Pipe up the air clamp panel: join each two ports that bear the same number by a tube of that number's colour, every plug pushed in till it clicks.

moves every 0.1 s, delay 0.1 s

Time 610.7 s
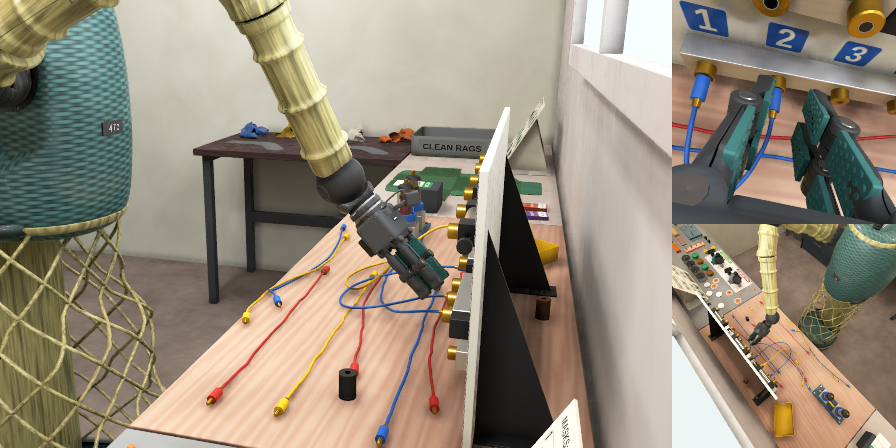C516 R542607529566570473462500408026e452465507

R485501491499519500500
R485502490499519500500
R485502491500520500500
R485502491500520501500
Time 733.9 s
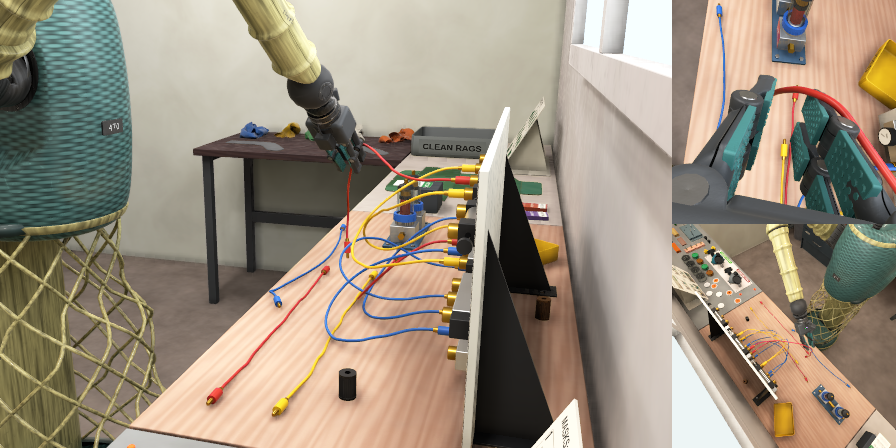C516 R510570612533571562588500453025e440450500

R506522515
R502523508498500501500
R499525501495500502500
R497524497490500505500
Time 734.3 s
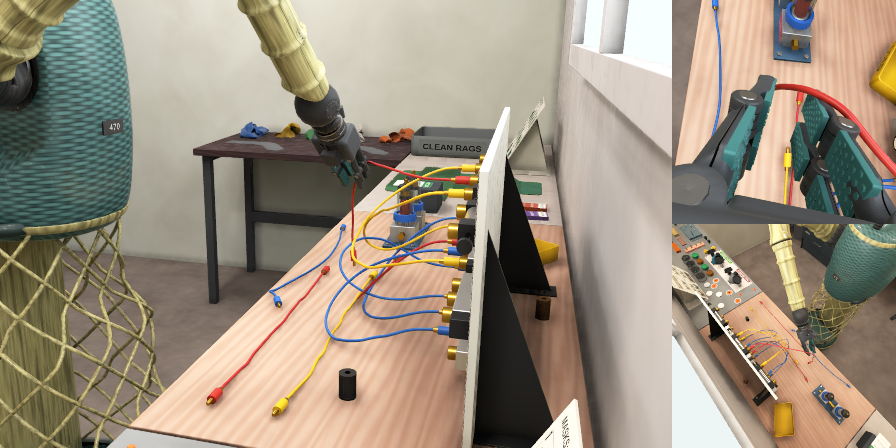C516 R512581616532573561588500453025e446454509

R496522494486500507500
R495520491484500508500e502490533
R493519488484500508500
R492517486484500508500
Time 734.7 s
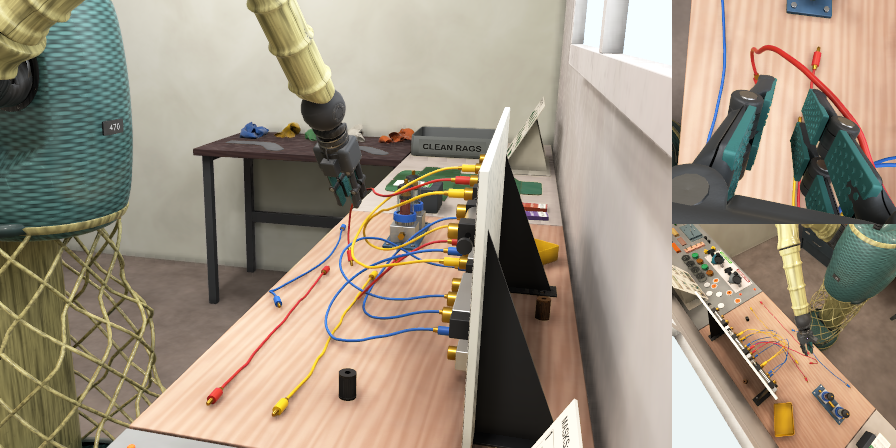C516 R510590613523587544588500453025e448451522

R491515486484500509500e502495527
R489514486483500509500e503497526
R489514485484500508500
R490512485486500507500
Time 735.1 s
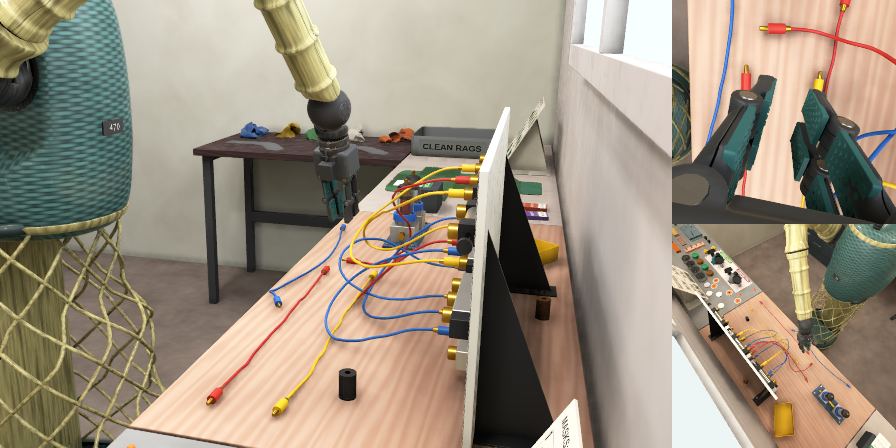C516 R506597607511597522588500453025e449449533

R490509486489500506500
R489496487493500503500
R488482488
R488470491
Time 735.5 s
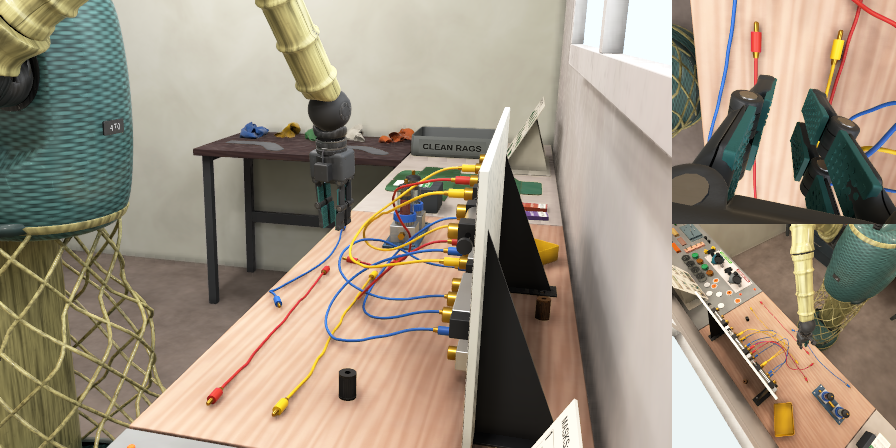C516 R501598600505600509588500453025e449447541

R489465494
R492469498
R496476501
R497487502
